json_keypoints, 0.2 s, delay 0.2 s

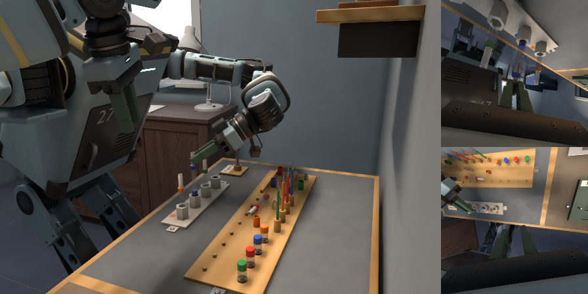R 357 -278 282, 0 25 -97, 24 -94 -24, 26. L 350 -32 133, -74 -42 -53, 50 -87 0, 9. Base. Camera 742 -757 414, -39 87 -30, 92 40 -2
{"right": {"points": [357.2, -307.8, 398.8, 351.7, -256.7, 288.0, 362.8, -300.0, 277.0]}, "left": {"points": [438.1, 18.2, 196.3, 356.9, -45.0, 132.9, 342.4, -19.6, 133.0]}, "base": [0.0, 0.0, 0.000]}

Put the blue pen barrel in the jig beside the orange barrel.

{"left": {"points": [438.0, 18.3, 186.9, 354.5, -41.0, 123.5, 344.5, -23.5, 123.5]}}
